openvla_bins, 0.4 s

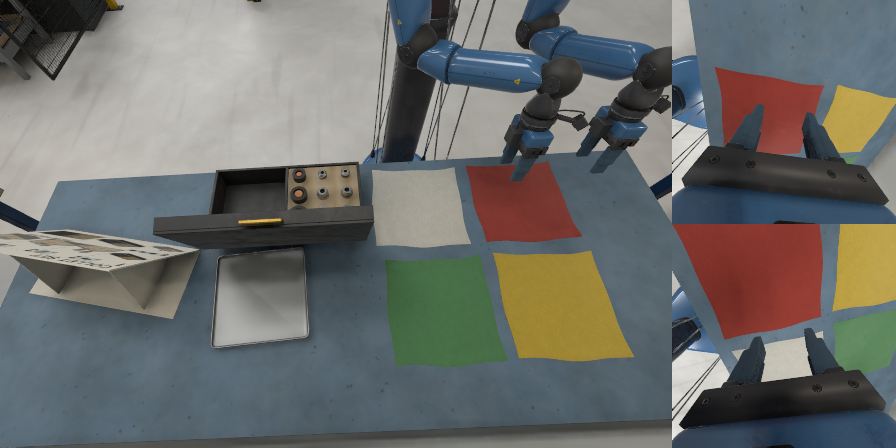R 443 -142 765, 5 63 77, 4 77 -63, 56. L 642 -161 766, 5 63 77, 4 77 -63, 55. Base. Camera 788, -4 -46 -89

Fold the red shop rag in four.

128 128 128 128 128 128 152 128 128 128 128 128 128 149 129 136 128
